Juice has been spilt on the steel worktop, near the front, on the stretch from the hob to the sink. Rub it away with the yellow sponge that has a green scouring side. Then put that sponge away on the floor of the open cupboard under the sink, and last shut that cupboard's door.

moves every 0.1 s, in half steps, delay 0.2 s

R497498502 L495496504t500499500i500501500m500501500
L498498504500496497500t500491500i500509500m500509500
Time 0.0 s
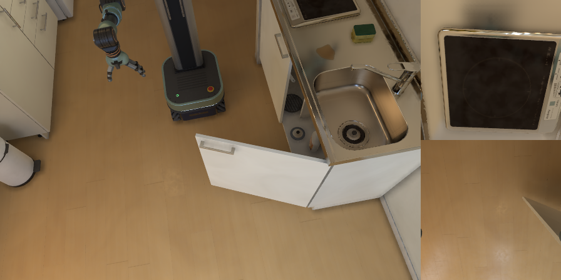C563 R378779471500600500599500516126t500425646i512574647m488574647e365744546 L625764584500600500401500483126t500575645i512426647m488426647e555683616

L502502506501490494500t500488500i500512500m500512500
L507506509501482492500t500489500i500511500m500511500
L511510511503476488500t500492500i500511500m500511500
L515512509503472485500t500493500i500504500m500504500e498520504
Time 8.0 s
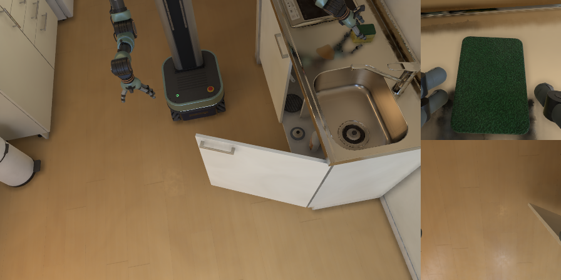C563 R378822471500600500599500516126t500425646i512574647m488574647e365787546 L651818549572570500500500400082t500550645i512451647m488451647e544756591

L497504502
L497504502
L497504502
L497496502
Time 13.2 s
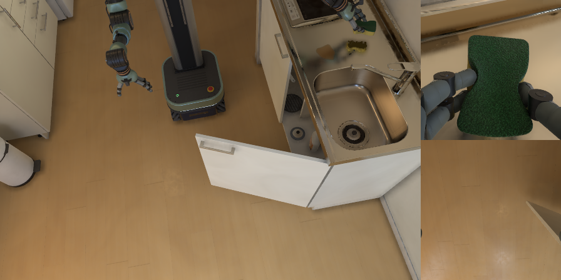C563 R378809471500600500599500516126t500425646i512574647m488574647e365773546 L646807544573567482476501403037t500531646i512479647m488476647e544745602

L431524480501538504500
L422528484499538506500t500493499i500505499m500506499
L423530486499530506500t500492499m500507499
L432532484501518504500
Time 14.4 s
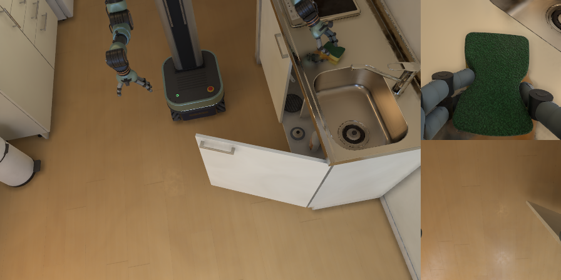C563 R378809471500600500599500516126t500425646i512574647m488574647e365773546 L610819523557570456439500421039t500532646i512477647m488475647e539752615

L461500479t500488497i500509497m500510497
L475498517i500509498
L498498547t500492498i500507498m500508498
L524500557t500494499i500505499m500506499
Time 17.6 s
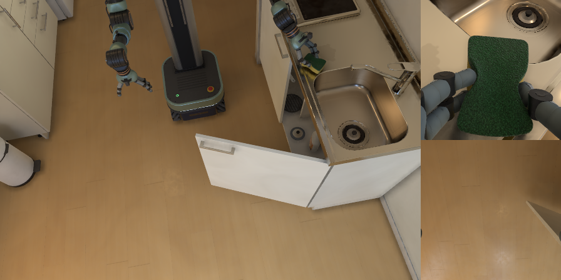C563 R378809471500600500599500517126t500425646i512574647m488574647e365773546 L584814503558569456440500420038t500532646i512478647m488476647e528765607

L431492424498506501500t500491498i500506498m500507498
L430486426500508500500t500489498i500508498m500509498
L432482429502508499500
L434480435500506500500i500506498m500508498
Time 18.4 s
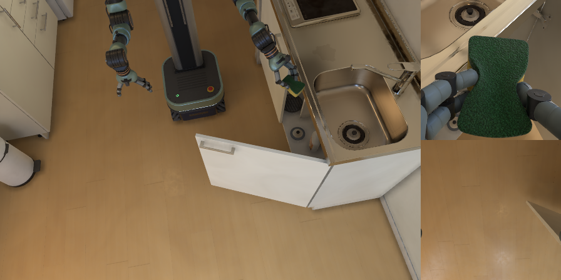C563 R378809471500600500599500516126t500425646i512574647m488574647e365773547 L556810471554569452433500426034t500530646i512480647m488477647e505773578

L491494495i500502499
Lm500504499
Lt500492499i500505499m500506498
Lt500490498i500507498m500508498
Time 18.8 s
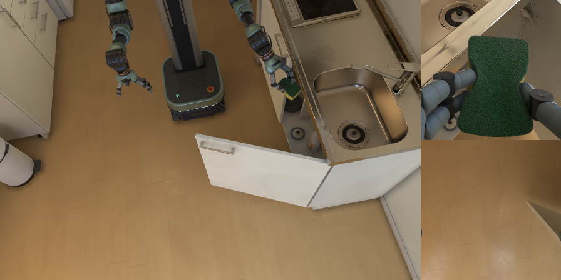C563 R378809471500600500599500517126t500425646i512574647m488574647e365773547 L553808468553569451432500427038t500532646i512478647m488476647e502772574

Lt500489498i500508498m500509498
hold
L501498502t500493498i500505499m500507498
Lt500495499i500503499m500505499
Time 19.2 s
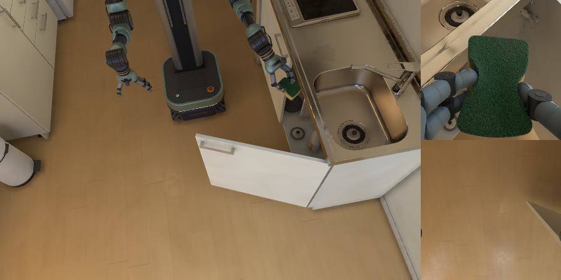C563 R378809471500600500599500516126t500425646i512574647m488574647e365773547 L553809468553569451432500427034t500530646i512480646m488477647e502772574

Lt500496499m500504499
Lt500496500i500502500m500503499
Lt500497500
L500498503
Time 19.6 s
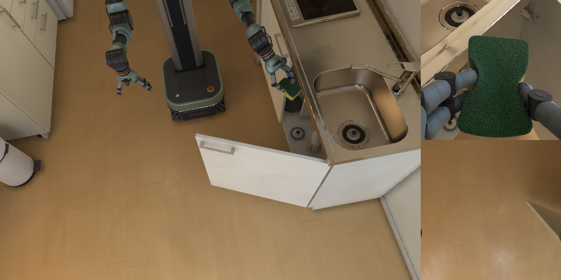C563 R378809471500600500599500516126t500425646i512574647m488574647e365773547 L553809468553569451432500427036t500531646i512479647m488477647e502772574

R500502503 L500502503i500503499
R500508503e500508497 L500508503t500495499e499508496
R498516501e500518497 L498514501e499518496
R498522501e499524496 L498520501t500494499i500504499e499526496
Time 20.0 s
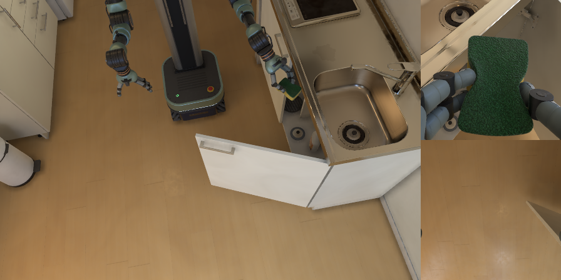C563 R378809471500600500599500516126t500425646i512574647m488574647e365773547 L553809468553569451432500427039t500532646i512478647m488475647e502772574

R498528501e500530497 L498526501t500493498m500506498e499530496
R500536503e500536497 L498536501t500492498i500505498e499538496
R500540503e500540497 L500542503e499540496
R498546501e500540500 L500544503t500492498i500506498m500507498e498540497
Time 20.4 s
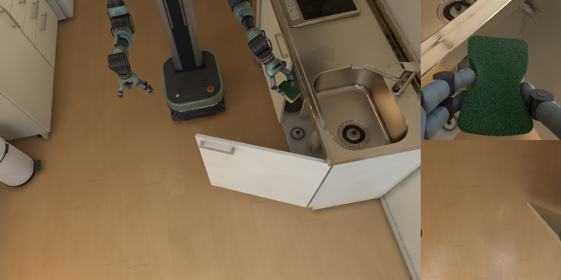C563 R378815471500600500599500516126t500425646i512574647m488574647e365778547 L553815468553569451432500427038t500532646i512478647m488476647e502778574

R498550501e500540500 L500548503t500491498e498540497
R498544501e500540497 L497542502m500507498e498540497
R500540503e500540497 L497540502i500506498m500508498e499540496
R500540503e500540497 L498540501i500506499e499540496
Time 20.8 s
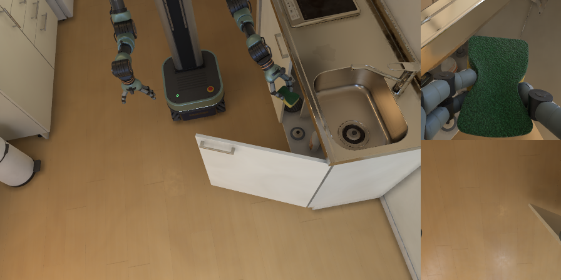C563 R378826471500600500599500516126t500425646i512574647m488574647e365787547 L553826468553569451432500427036t500531645i512479647m488476647e502787574

R500538503e500538497 L498538501m500507499e499538496
R498536501e500538497 L498534501e499538496
R498538501e500540497 L500538503t500493499e499540496
R498536501e500540497 L500536503i500504499m500506499e500540497
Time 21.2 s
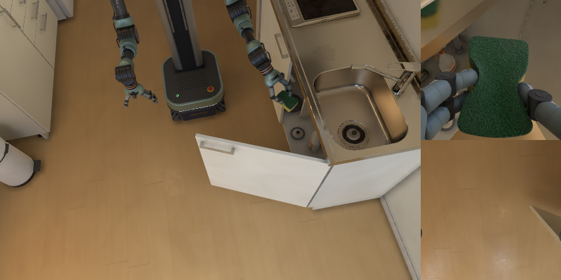C563 R378835471500600500599500516126t500425646i512574647m488574647e365796547 L553835468553569451432500427035t500530645i512480647m488477647e502796574

R500538503e500538497 L498538501t500495499i500503499m500505499e499538496
R500538503e500538497 L498538501e499538496
R498538501e500538497 L498536501t500496499i500502499m500504499e499538496
R498536501e500538497 L500534503e500538497
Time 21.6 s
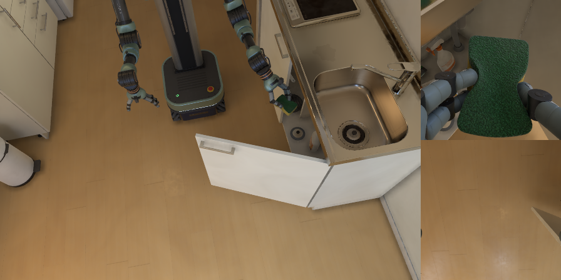C563 R378844471500600500599500516126t500425646i512574647m488574647e365805547 L553844468553569451432500427035t500531646i512479647m488476647e502805574

R498536501e500538497 L500534503e500538497
R500536503e500538497 L498534501t500494499i500504499e499538496
R500542503e500540497 L498540501t500493499i500505499m500506498e499540496
R498540501e500540497 L498540501t500492499i500506499m500507498e499540496
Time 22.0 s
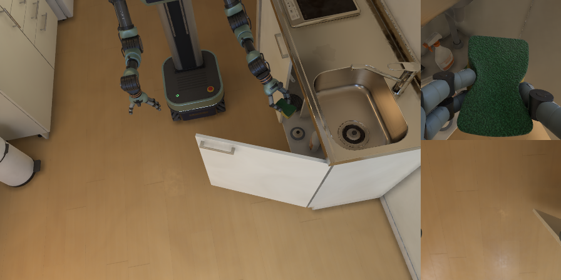C563 R378852471500600500599500516126t500425646i512574647m488574647e365814547 L553852468553569451432500427038t500532646i512478647m488476647e502813574

R498538501e500538497 L500538503e500540497
R498538501e500538497 L500538503e499538496
R500540503e502540499 L500540503e499540496
R501536502e500538497 L498534501t500494499i500504499m500506499e499538496
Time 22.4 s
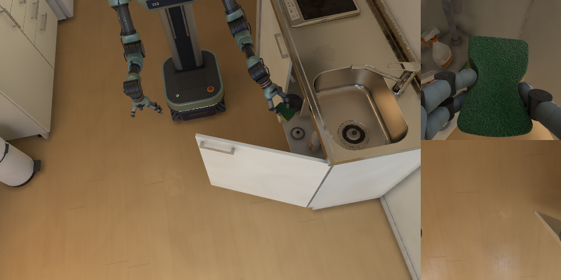C563 R378861471500600500599500516126t500425646i512574647m488574647e365823547 L553862468553569451432500427036t500531646i512479647m488476647e502822574

R500536500e500538497 L498534501m500505499e499538496
R498538501e500538497 L498536501t500495499i500503499e499538496
R498540501e499540498 L500540500e499538496
R498538501e500540497 L500536500t500496499m500505499e499540496
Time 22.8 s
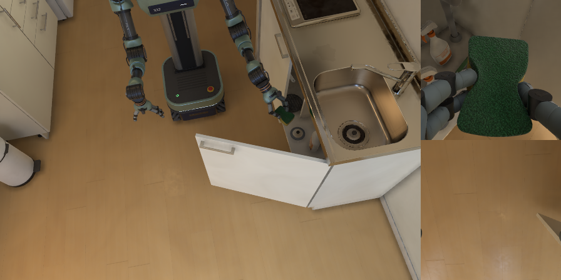C563 R378870471500600500599500516126t500425646i512574647m488574647e365832547 L553870468553569451432500427036t500531646i512479647m488476647e502831574

R498540501e500540497 L498538501i500503499m500504499e500540497
R500538503e502540499 L500538503e499540498
R500540503e502540499 L500540503e499540498
R500540500e500540497 L500538503t500492498i500505498m500507498e500540497
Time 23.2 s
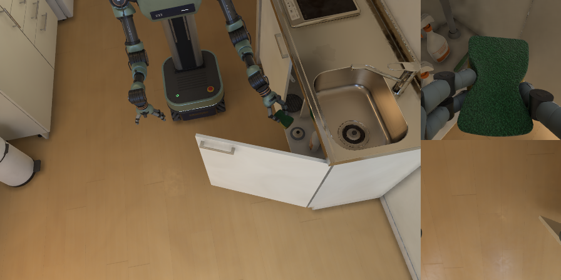C563 R378879471500600500599500516126t500425646i512574647m488574647e365841547 L553879468553569451432500427038t500532646i512478647m488475647e502840574

R500538500e500540497 L498538501i500506498e499540496
R498536501e500540497 L498538501t500491498m500508498e499540496
R498536501e500540497 L498536501e499540496
R500540503e500542497 L498536501e500540497
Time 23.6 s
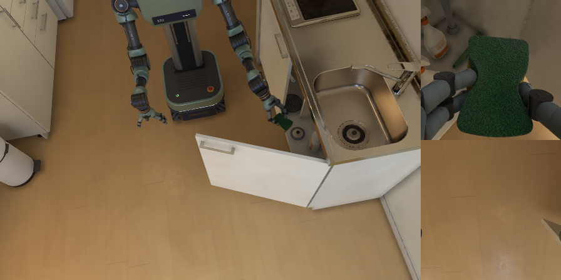C563 R378889471500600500599500516126t500425646i512574647m488574647e365852547 L553889468553569451432500427036t500531645i512479647m488476647e502851574

R500536503e500540497 L498534501e500540497
R498528501e502538496 L501526502e502538496
R500520500e501528494 L501520502t500493499e502530496
R500514500e500516497 L498512501m500506499e500518497
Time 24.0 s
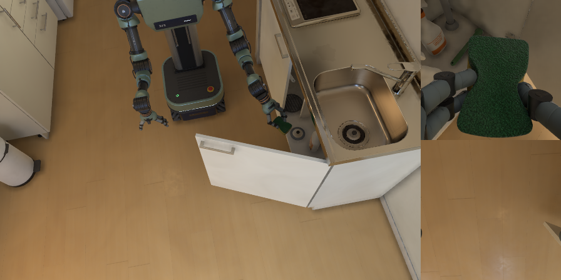C563 R378897471500600500599500516126t500425646i512574647m488574647e365861547 L553897468553569451432500427036t500530645i512479647m488476647e502860574

Re502506499 L498504501t500494499i500504499e498506497
Lm500505499
Lt500495499
Li500503499
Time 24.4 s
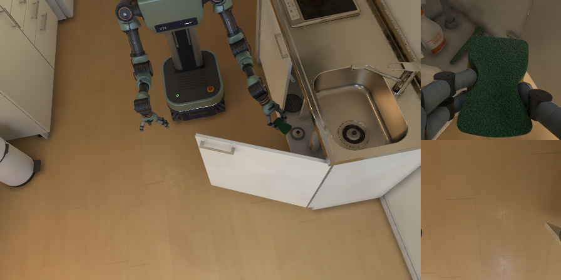C563 R378899471500600500599500516126t500425646i512574647m488574647e365863546 L553899468553569451432500427036t500530646i512479647m488476647e502862574

Lt500496499m500504498
hold
R498502501 L500500503t500494499i500504499m500505499
R498506501e500506500 L500506503t500491498i500506498m500508498e500506497
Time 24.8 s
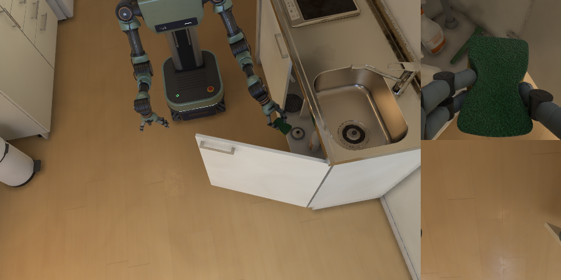C563 R378899471500600500599500516126t500425646i512574647m488574647e365863546 L553899468553569451432500427037t500532646i512478647m488476647e502862574

R500512503e502514499 L500512500t500488498i500509498m500510498e500514497
R500520503e502522499 L500518500e499520496
R500526500e500526497 L498524501i500507498e500526497
R500532500e500534497 L498532501t500493499i500504499m500506499e499534498
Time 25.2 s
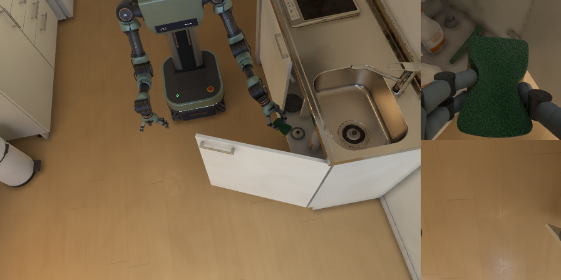C563 R378902471500600500599500516126t500425646i512574647m488574647e365866547 L553902468553569451432500427033t500529646i512481646m488477647e502865574

R498538501e500540497 L498538501t500495499i500503499m500505499e499540498
R498546501e500542500 L498544501t500496499i500502500m500504499e499542498
R498550501e500542500 L500550503t500497499e498540497
R500548500e500540500 L501546502i500502499m500504499e498540497
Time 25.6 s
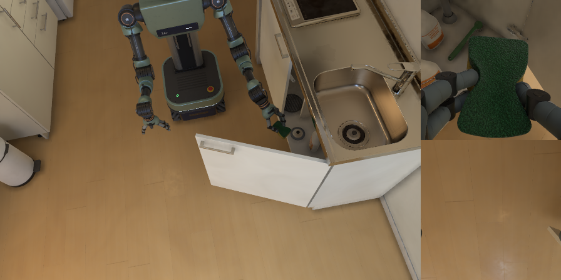C563 R378909471500600500599500516126t500425646i512574647m488574647e365872546 L553909468553569451432500427033t500529646i512480647m488477647e502871574

R500542500e500540500 L500540500t500496499i500503499e500540497
R500536503e502540499 L498536501i500503499m500504499e500540497
R500536503e500540500 L498538501e499540498
R498540501e502540499 L498538501t500494499i500504499m500506499e499540498
